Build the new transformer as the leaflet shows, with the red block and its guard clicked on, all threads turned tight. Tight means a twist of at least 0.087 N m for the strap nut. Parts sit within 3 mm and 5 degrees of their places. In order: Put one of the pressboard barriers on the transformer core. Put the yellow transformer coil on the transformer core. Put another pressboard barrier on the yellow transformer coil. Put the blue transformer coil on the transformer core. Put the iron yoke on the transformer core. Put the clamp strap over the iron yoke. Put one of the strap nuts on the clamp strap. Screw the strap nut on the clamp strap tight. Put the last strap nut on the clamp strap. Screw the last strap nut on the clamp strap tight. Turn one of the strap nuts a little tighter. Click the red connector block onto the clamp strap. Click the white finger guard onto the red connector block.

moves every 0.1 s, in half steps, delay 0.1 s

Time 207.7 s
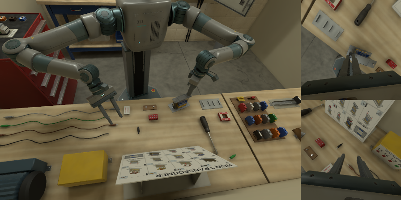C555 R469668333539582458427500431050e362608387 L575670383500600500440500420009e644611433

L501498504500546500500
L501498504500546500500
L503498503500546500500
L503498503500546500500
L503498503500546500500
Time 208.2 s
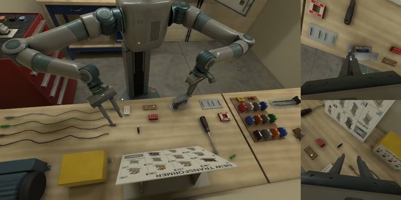C555 R469668333539582458427500431050e362608387 L576670383500600500418500443009e644610433

L503500503500544500500
L503498503500532500500
hold
hold
hold
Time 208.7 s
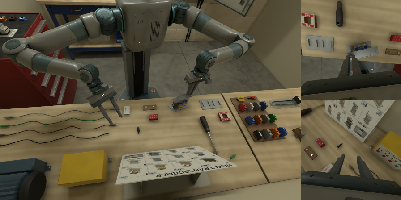C555 R469668333539582458427500431050e362608387 L576670383500600500407500464009e644610433

hold
L501498504500500500505
hold
L500500503
L501500499
L502500496500494500500
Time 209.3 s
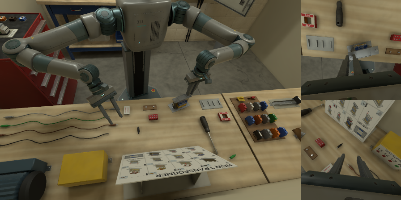C555 R469668333539582458427500431050e362608387 L576670384500600500407500464014e644610433

L503498497500466500500e497498497
L503498500500432500500
L501498501500406500500
L501498504500396500500
L500498503500392500500e499504499
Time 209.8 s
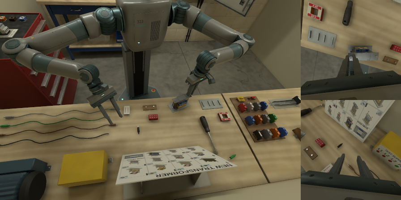C555 R469668333539582458427500431050e362608387 L576670383500600500421500439014e644610433

L500498503500394500500
L501500501500410500500
L501500501500434500500
L503500503500460500500
L501498504
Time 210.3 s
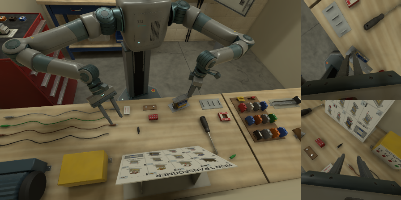C555 R469668333539582458427500431050e362608387 L576670383500600500476500403014e644611433

hold
L500498503500500500493
hold
hold
hold
